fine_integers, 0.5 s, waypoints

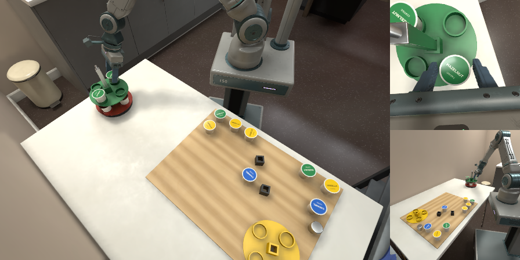R 294 -534 125, 28 -25 -93, -67 -75 0, 60. Base. Camera 862 5 743, -52 -16 -84, -26 97 -3
29371,-53417,12519,27665,-10544,5368,5984,0,0,0

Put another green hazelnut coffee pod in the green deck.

28586,-50514,17077,27665,-10551,5369,5984,-1,-2,0
